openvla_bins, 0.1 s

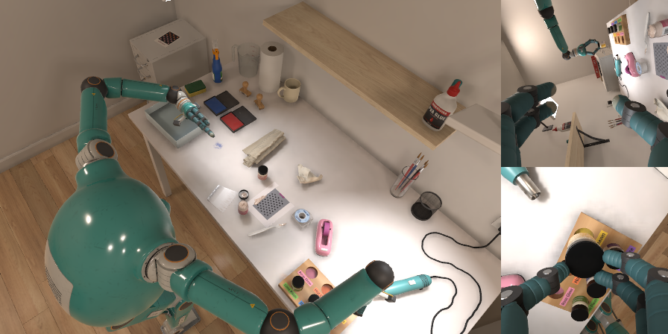R 326 411 1119, -3 57 82, -35 77 -54, 29, tips 0 -24 144, 12 27 147, -12 17 145. L -162 -142 1363, 63 65 -42, 24 36 90, 60, tips 0 39 145, 12 -38 146, -12 -38 147. Base. Camera 1305, 3 -57 -82

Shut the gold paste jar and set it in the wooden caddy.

128 134 137 128 128 128 28 128 128 128 128 128 128 128 128 128 128 128 128 128 128 128 122 128 128 128 128 128 128 128 128 128 128 128 128
